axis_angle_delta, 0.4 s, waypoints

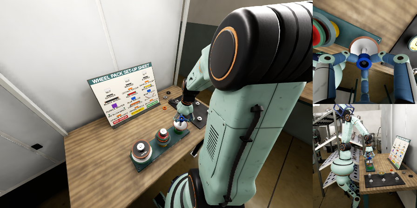R 276 -216 1003, 1 0 -100, -11 -99 0, 31, tips 0 -25 132, 19 10 132, -20 11 133. Base. Head -36 44. Camera 39 161 1536, 58 -43 -69, -59 -80 0

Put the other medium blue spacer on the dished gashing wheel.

position: -0.1 0.0 -3.3; rotation: 0.99 0.01 -0.16 0.6; gripper: 1.6; thumb: 0.0 0.4 -0.2; index: -0.3 -0.3 -0.2; middle: 0.3 -0.2 -0.2
base: 0.0 0.1 0.0
